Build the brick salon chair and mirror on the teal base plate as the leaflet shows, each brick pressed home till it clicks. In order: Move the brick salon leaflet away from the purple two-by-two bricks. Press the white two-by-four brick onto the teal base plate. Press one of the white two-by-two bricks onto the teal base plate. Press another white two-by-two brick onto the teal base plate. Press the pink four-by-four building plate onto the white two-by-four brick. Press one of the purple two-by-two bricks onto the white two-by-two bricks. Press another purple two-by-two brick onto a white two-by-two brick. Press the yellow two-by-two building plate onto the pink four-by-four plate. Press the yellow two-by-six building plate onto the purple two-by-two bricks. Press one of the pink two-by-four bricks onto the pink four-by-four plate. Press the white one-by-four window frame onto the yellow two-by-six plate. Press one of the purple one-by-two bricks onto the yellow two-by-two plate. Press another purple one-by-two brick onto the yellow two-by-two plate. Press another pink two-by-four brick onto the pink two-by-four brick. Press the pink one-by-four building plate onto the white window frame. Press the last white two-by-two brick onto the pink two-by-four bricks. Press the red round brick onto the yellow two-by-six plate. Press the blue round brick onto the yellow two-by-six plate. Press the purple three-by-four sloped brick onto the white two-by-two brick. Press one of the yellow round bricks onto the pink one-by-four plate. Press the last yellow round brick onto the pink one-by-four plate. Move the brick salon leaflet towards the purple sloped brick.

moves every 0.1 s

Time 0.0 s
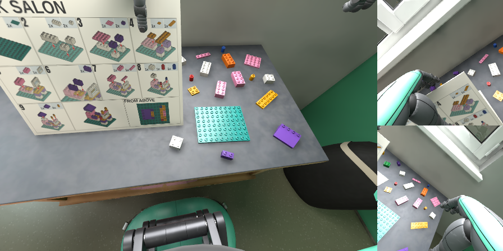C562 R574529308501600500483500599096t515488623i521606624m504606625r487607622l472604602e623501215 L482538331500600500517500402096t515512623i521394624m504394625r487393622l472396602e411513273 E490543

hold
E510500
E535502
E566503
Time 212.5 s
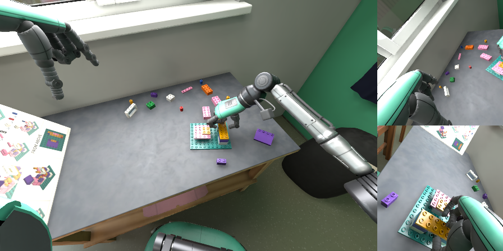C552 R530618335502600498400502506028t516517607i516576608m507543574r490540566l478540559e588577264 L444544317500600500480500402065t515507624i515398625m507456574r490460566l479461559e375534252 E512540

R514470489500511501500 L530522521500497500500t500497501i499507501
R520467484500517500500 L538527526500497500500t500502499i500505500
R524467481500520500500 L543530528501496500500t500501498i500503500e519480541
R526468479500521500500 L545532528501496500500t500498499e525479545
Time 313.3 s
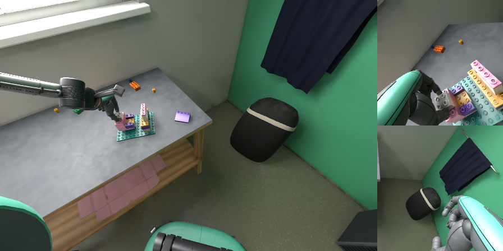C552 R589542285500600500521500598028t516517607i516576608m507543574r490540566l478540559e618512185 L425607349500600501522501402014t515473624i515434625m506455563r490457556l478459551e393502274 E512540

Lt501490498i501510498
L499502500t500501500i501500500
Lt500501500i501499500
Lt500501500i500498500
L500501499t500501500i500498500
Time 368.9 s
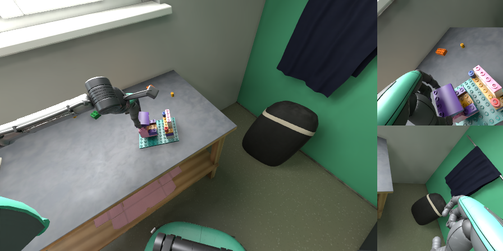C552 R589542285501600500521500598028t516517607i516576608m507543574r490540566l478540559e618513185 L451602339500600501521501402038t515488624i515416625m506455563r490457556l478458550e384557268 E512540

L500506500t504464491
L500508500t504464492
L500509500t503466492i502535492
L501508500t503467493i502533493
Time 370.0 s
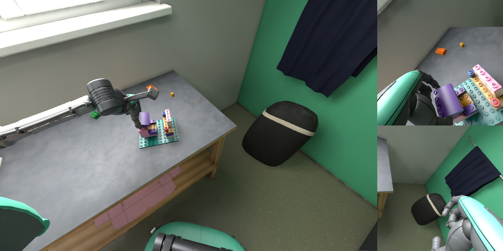C552 R589542285500600500521500598028t516517607i516576608m507543574r490540566l478540559e618513185 L451603339500600501521501402038t515489624i515416625m506455563r490457556l478458550e384557268 E512540

L500502500t503471495i502529495
L500501500t503477497i502523497
Lt501492500i501508500
L500501500t500501500i500499500
Lt500501500i500498500
Lt500501500i500498500
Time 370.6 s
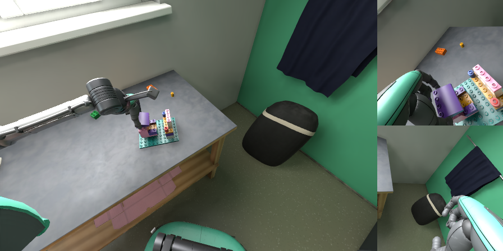C552 R589542285501600500521500598028t516517607i516576608m507543574r490540566l478540559e618513185 L451603339500600500521500402041t515491624i515414625m506455563r490457556l478458550e384557268 E512540

Lt500502500i500498500
Lt500507500i500495500m500500502r500501502l500501501
Lt500506500m500501506r501503503l501503503
Lt500504500i500498500m500502507r500502506l500501504
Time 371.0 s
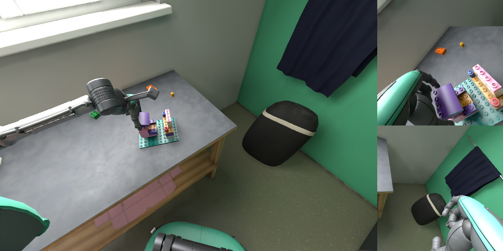C552 R589542285501600500521500598028t516517607i516576608m507543574r490540566l478540559e618513185 L451604339500600500521500402049t515497624i515409625m506456567r490460558l478460552e384557268 E512540

Lm500501507r500501504l501502504
Lt500499500m500500505r500500503l501501505
Li500501500m500499504r500499504
L500499500l500499503
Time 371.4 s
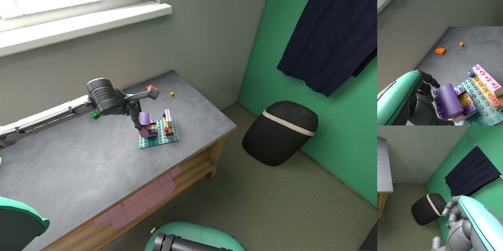C552 R589542285501600500521500598028t516517607i516576608m507543574r490540566l478540559e618513185 L451604339500600500521500402048t514496624i515410625m506456573r490460564l479461558e384557268 E512540

Lm500500501r500500502l500500502
L500496499r500500502
L500485499
L500472500r500500501
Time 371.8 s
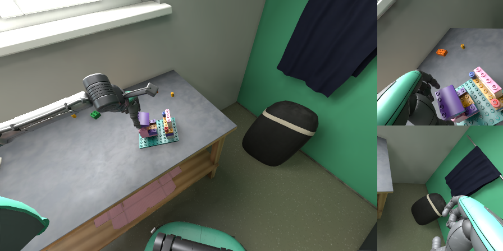C552 R589542285501600500521500598028t516517607i516576608m507543574r490540566l478540559e618513185 L451599339500600500521500402048t515496624i515410625m506456574r490459566l479461559e384556268 E512540

L500466500
L500468500
L500480500
hold
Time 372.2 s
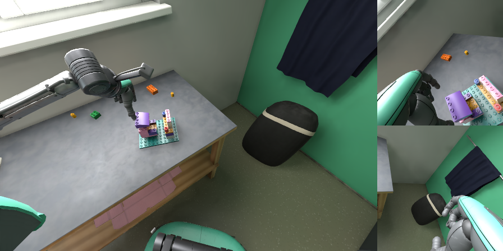C552 R589542285501600500521500598028t516517607i516576608m507543574r490540566l478540559e618513185 L451588339500600500521500402048t515496624i515410625m506456574r490460566l479461559e384554270 E512540

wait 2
Lt500501500i501499500m500500501
Lt500504501i502495501m499499512
Lt500510500i505491501m499486535
Lt501513499i506491500m499463546
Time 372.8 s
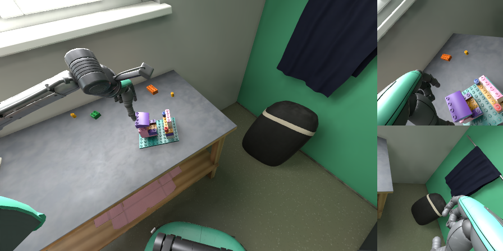C552 R589542285501600500521500598028t516517607i516576608m507543574r490540566l478540559e618513185 L451588339500600500521500402056t515501625i517404626m505455590r490460566l479461559e384554270 E512540

Lt501511498i507490498m501443536
Lm501452516
Lt500503499m501472502
hold
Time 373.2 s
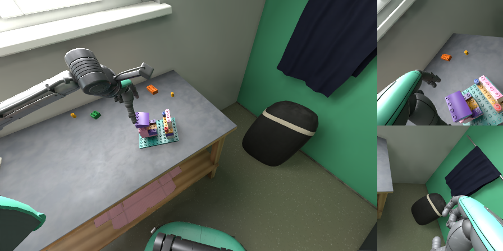C552 R589542285501600500521500598028t516517607i516576608m507543574r490540566l478540559e618513185 L451588339500600500521500402096t515512623i524395624m506397626r490460566l479461559e384554270 E512540

Lm500496500
L500500501
L502501506
L504503511t500492501i500507501m500503500
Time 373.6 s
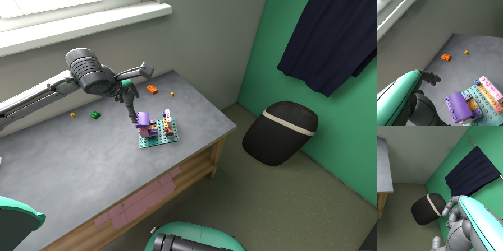C552 R589542285501600500521500598028t516517607i516576608m507543574r490540566l478540559e618513185 L451589340500600500521500402096t515512623i524394624m506393625r490460566l479461559e385555271 E512540

L507505517t500487502i500512502m500509500
L508507521500499500500t500484501i500515501m500512500
L510509525t500487500i500512500m500512500
L512510529500499500500t500489500i500510500m500512500
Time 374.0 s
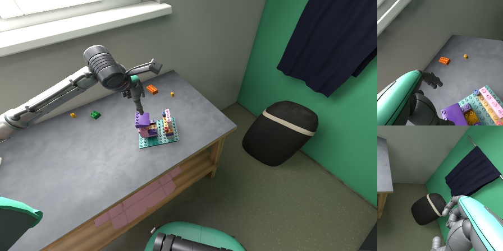C552 R589542285501600500521500598028t516517607i516576608m507543574r490540566l478540559e618513185 L455592349500600500522499402073t515496625i524411626m506405625r490460566l479461559e391562277 E512540

L512510532t500488500i500511500m500512500e522511520
L513510532501499501500t500485500i500511500m500512500
L513510532i500511500m500512500
L513510532501499500500t500491500i500511500m500512500
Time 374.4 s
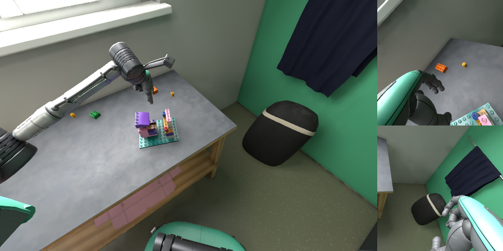C552 R589542285501600500521500598028t516517607i516576608m507543574r490540566l478540559e618513185 L460596363500600499523499403043t515480624i524424626m506421626r490460566l479461559e402567285 E512540

L512510532t500498500i500506500m500511500
L512510533501499500500t500498500i500504500m500505500
L512510533t500498499i500503499m500501499
L513510532501499500500t500490498i499506499m500503499r500500498l500499498
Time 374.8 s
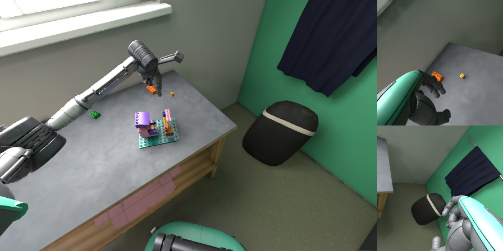C552 R589542285501600500521500598028t516517607i516576608m507543574r490540566l478540559e618513185 L466601377499600499525499403031t515476624i524431626m506430625r490460566l479461559e413569292 E512540

L513511532t500499500i500501500m500501500r500501500l500499500
L512511532501499500500t500495499i500502499m500504499r500500499l500500499
L511511531501498500500t500504501i500497500m500500501r500500501l501500501
L511512530e529492513
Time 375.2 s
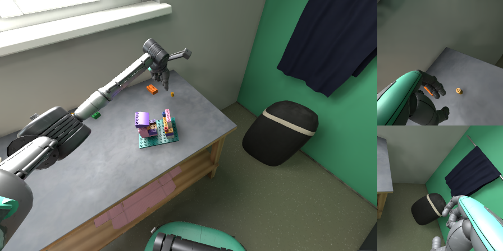C552 R589542285501600500521500598028t516517607i516576608m507543574r490540566l478540559e618513185 L471606390499600499526499403023t515472623i524434625m506433625r490460565l479461559e427568299 E512540

L510514526e526492511
L507514520e523494507
L504514512e516498503
L501512506501499499500e509501501
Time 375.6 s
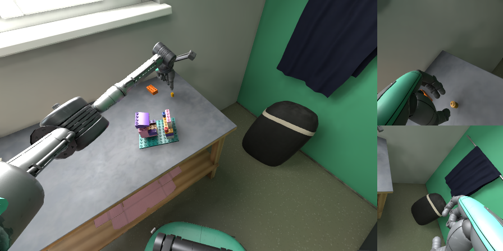C552 R590542285501600500521500598028t516517607i516576608m507543574r490540566l478540559e618513185 L475612399499600499527499404029t515475624i523432625m506431626r490460566l479461559e437565302 E512540

L500508502e503502500
Le500501500
hold
hold
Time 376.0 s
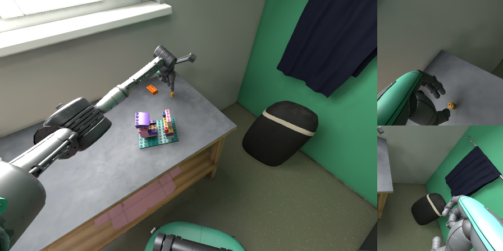C552 R589542285501600500521500598028t516517607i516576608m507543574r490540566l478540559e618513185 L475614400500600500527500404029t515475624i523432625m506431626r490460566l479461559e438566302 E512540

L499508499
L498517499
L499522499
L500523500
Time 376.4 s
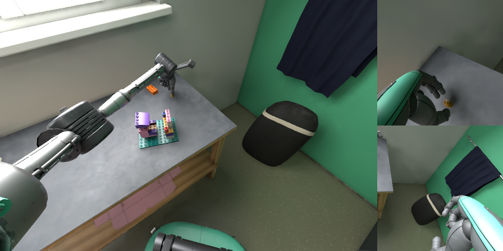C552 R589542285501600500521500598028t516517607i516576608m507543574r490540566l478540559e618513185 L474621400500600499527499404029t515475624i523432625m506431626r490460566l479461559e438568301 E512540

L500520499
L499515499
L500508500
hold
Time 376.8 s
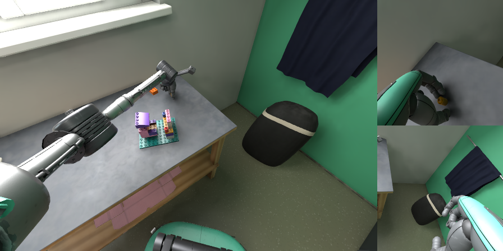C552 R589542285501600500521500598028t516517607i516576608m507543574r490540566l478540559e618513185 L474627400500600500527500404029t515475624i523432625m506432625r490460566l479461559e440569301 E512540

hold
hold
L500497500m501499499
L500493500
L500493500m500499500
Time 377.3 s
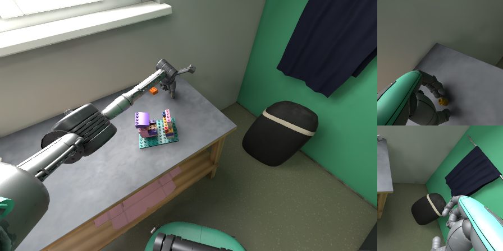C552 R589542285501600500521500598028t516517607i516576608m507543574r490540566l478540559e618513185 L474625400500600500527500404029t515475624i523432625m507431625r490460566l479461559e440569301 E512540

hold
hold
Lt500497500i500501500m500503500
Lt500495500i500504500m500505500
Lt500495500m500505500
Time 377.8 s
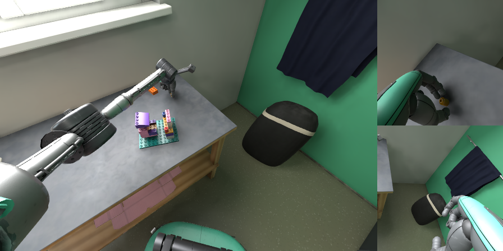C552 R589542285501600500521500598028t516517607i516576608m507543574r490540566l478540559e618513185 L474625400500600500527500404023t515472624i523434625m506434625r490460566l479461559e440569301 E512540

Lt500496500i500504500m500505500
Lt500496500i500504500m500505500
Lt500496500i500504500m500505500
Lt500496500i500504500m500505500
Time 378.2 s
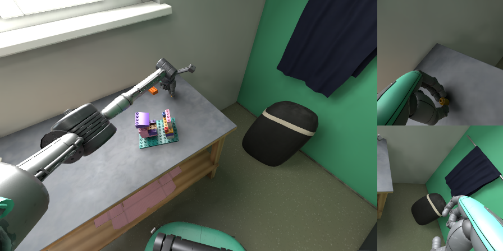C552 R589542285501600500521500598028t516517607i516576608m507543574r490540566l478540559e618513185 L474625400500600500527500404013t516467624i523439625m506440625r490460566l479461559e440569301 E512540

Lt499496500i500504500m500505500
Lt499496500i500504500m500505500
Lt500499499i500501500m500501499
Lt501494498i500501499m500503498
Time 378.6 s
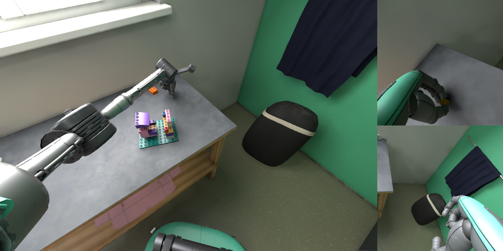C552 R589542285501600500521500598028t516517607i516576608m507543574r490540566l478540559e618513185 L474625400500600500527500404010t515467625i524441625m506442626r490460566l479461559e440569301 E512540

Lt501489496i499503498m500504497r500500497l500500498
Lt501486496i499505498m500506497
Lr500500497l500500497
Lt501488496r500500497
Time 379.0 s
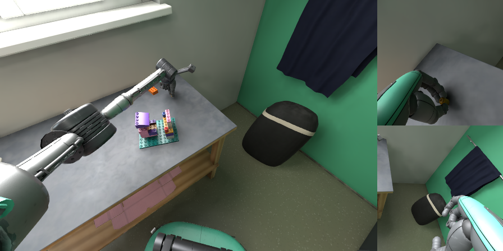C552 R589542285501600500521500598028t516517607i516576608m507543574r490540566l478540559e618513185 L474625400500600500527500404008t516464624i524440625m506443625r490460563l479461557e440569301 E512540

Li499506498r500500497l501499498
Lr500500497l501499498
L500498499
L500488494r500499497l500500498
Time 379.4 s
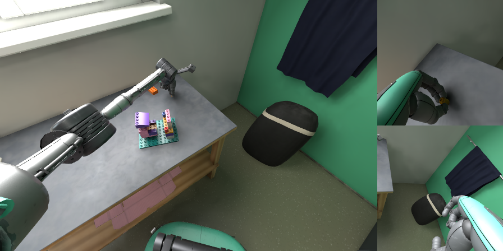C552 R589542285501600500521500598028t516517607i516576608m507543574r490540566l478540559e618513185 L474624399500600500527500404008t516464624i524440625m507443625r490460560l479460554e439569301 E512540

L500477487
L501470473500498500500r500499498l500500498
L502468459e466504490
L503467450499497500500r499499498l500499498e466503488
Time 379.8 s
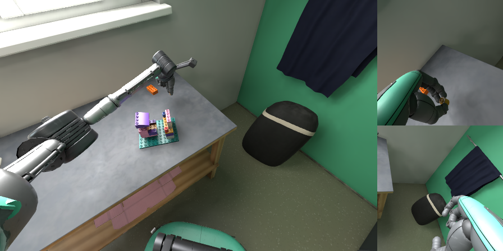C552 R589542285500600500521500598028t516517607i516576608m507543574r490540566l478540559e618513185 L475611386500600501529501404008t516464624i524440625m507443625r490459557l479460552e428571298 E512540

L503469446499497500500e471503488
L503470445499497500500e476502489
L503470445499497500500e480500491
L503469445499497500500
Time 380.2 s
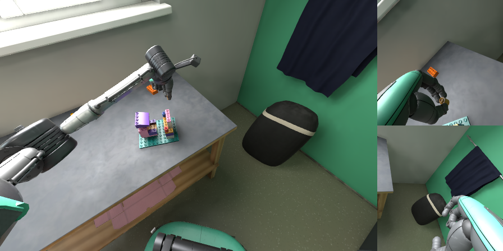C552 R589542285500600500521500598028t516517607i516576608m507543574r490540566l478540559e618513185 L476598362500600501534501406008t516464624i524440625m507443625r490458556l478459551e416571292 E512540

L503472445498498501500
L503480445498498501500
L503491449498497500500
L502508466
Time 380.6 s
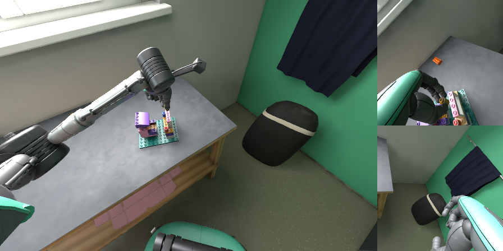C552 R589542285500600500521500598028t516517607i516576608m507543574r490540566l478540559e618513185 L478591340500600501537500407008t516464624i524440625m507443625r490458556l478459551e412573289 E512540

L501521484
L501518495
hold
L500500500500500500500
Lr500499500l500499500
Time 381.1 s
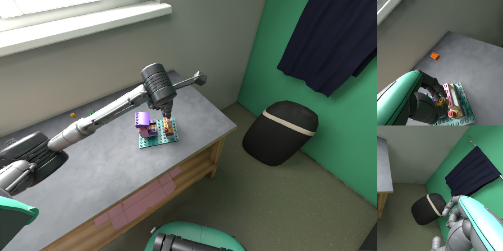C552 R589542285501600500521500598028t516517607i516576608m507543574r490540566l478540559e618513185 L478597338500600500537500407008t516464624i524440625m507443625r490458556l478459551e411575286 E512540

L500500500
L500502500
L500503500501500500500t500489496
L500504500e498498500
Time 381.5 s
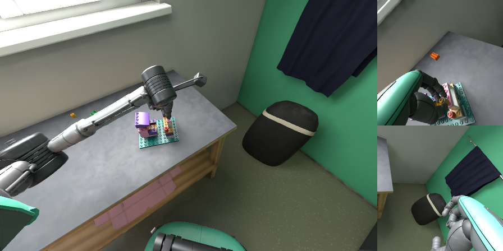C552 R589542285501600500521500598028t516517607i516576608m507543574r490540566l478540559e618513185 L478598338500600500537500407008t516464624i524440625m507443625r490457556l478458551e411576286 E512540

L500504499501500501500
L500504499
L500504499
hold
